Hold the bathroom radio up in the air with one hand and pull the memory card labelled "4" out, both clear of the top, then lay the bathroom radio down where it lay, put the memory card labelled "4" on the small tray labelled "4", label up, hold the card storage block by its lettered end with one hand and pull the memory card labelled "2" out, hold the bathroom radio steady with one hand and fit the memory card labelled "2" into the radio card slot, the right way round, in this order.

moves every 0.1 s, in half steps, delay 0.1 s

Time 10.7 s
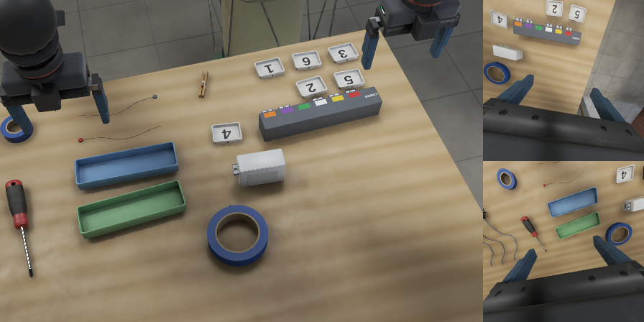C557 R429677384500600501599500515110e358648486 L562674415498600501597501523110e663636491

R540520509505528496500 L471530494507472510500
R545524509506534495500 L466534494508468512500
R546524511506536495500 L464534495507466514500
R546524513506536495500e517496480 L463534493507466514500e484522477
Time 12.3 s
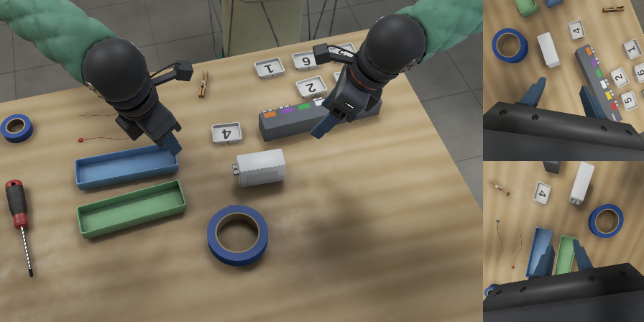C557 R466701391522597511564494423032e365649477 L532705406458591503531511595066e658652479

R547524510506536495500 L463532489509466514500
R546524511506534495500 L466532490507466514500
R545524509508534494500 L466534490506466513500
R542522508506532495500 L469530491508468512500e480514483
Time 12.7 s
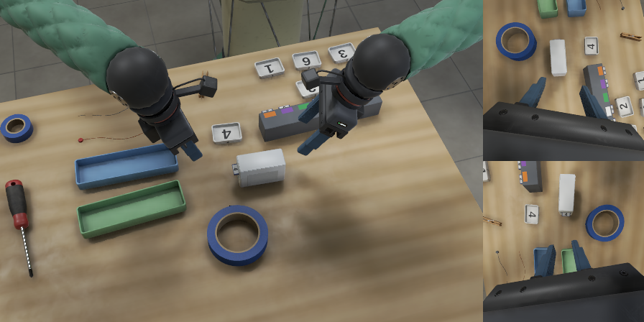C557 R477708393529595509538497408032e368649474 L523714403449586496502506600066e655656476

R537520507505528496500 L471524492507472510500
R530514507505522496500 L479518493504478509500
R523510506504518498500 L485514496504482507500
R515504504502512499500 L490508498503488505500
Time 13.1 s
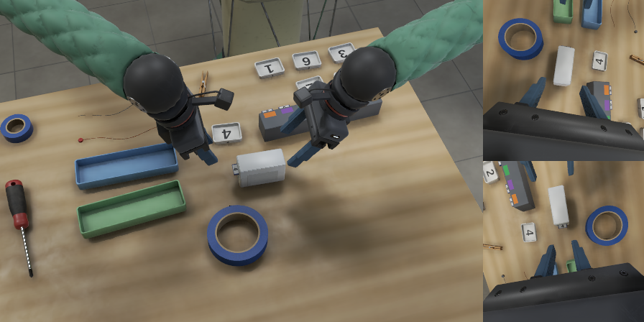C557 R483712394533594507523500403032e369650472 L518719401445583491485501599066e653656475

R510500502 L496502500
Re511498490
L501498502
hold
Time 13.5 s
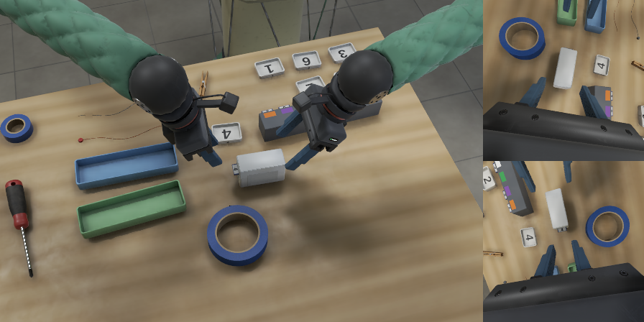C557 R485712394533594507519500402032e370649472 L517720400444582490482500598066e653657474

hold
L502496504500498500500
R502496504
R503494505
L501498502
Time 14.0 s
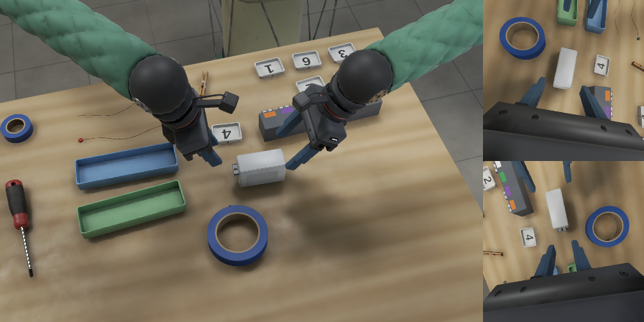C557 R485712394533594507519500402032e370649472 L517720400444582489481500598066e653656475

hold
hold
L501498502
L496508502
L494522501
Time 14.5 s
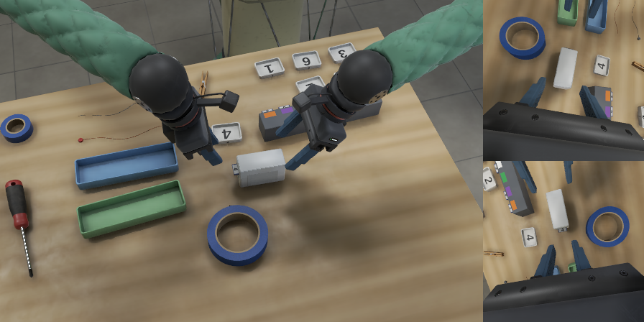C557 R485712394533594507519500402032e370649472 L517720400444582489481500598066e653656474

L489538501498500501500
L487544500e481532480
L489538501e480526481
L494522501e484520486
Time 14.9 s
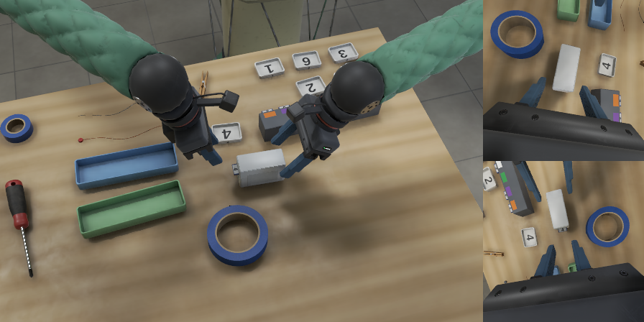C557 R485712394533594507519500402032e370648472 L514728400444582489481500598066e651660472

L498508501
hold
L501496502
L501496502500500500460
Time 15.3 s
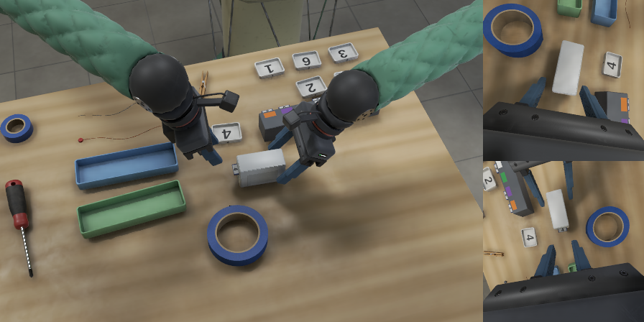C557 R485712394533594507519500402032e370648472 L513731400444582489481500598066e650661471

L501496502500500500460
L502498504500500500460
L502498504500500500460
L502498504500500500490
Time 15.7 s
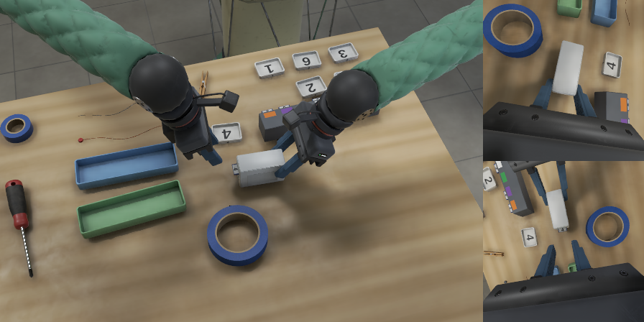C557 R485712394533594507519500402032e370648472 L513731400444582489481500598040e650661471

L501498502500500500490
L501498502500500500490
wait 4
L501486502
R506496504500502500500 L501472502
R509498505 L501450502
R514498506 L502434504
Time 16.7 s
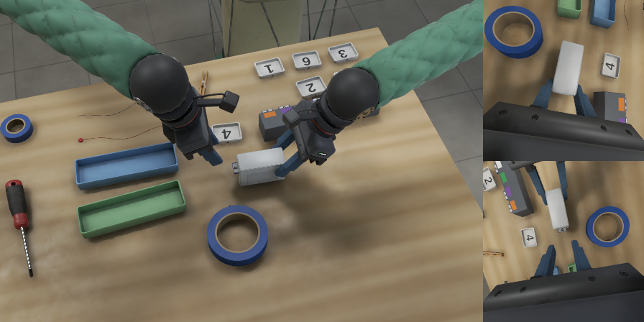C557 R485712394533594507519500402032e370648472 L513729399444582489481500598040e650660472

R514498506 L502432504
R512496505 L502444504e493488499
R508498503 L501460502e492492497
L501474502
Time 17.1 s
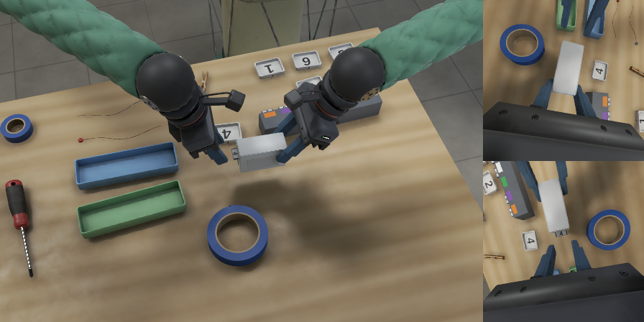C557 R487712395533594506518500402032e371648471 L513717400444582489481500598040e650654473

R504498503 L501486502
hold
hold
hold
